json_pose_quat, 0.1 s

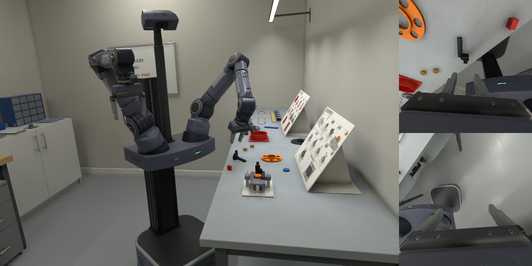R 269 -343 329, 0 0 -100, 0 -100 0, 110. L 341 188 113, -45 12 -88, -26 -97 0, 40. Base. Camera 1302 -805 511, -76 60 -25, 63 78 -6
{"right": {"position": [0.269, -0.343, 0.329], "rotation": [0.001, -1.000, 0.000, 0.001], "gripper": 0.110}, "left": {"position": [0.341, 0.188, 0.113], "rotation": [0.030, -0.962, 0.127, 0.240], "gripper": 0.040}, "base": [0.000, 0.000, 0.000]}

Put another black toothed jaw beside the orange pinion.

{"right": {"position": [0.270, -0.343, 0.328], "rotation": [0.000, -1.000, 0.000, 0.001]}, "left": {"position": [0.337, 0.190, 0.094], "rotation": [0.028, -0.960, 0.108, 0.257]}}
